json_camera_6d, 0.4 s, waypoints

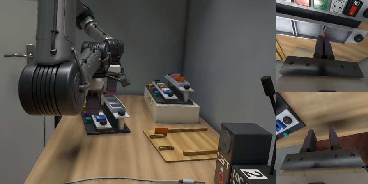R -140 54 841, -6 98 21, 2 21 -98, 34. L -116 -19 1166, -6 98 21, -29 -22 93, 2. Camera 362, 6 -98 -21
{"right": {"position": [-0.140, 0.054, 0.841], "rotation": [0.998, 0.053, 0.030, 0.018, 0.209, -0.978], "gripper": 0.034}, "left": {"position": [-0.116, -0.019, 1.166], "rotation": [-0.954, 0.009, -0.300, -0.294, -0.215, 0.931], "gripper": 0.002}}

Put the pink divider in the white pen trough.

{"right": {"position": [-0.140, 0.054, 0.841], "rotation": [0.998, 0.052, 0.030, 0.018, 0.208, -0.978], "gripper": 0.034}, "left": {"position": [-0.118, -0.013, 1.170], "rotation": [-0.954, 0.010, -0.300, -0.295, -0.216, 0.931], "gripper": 0.000}}
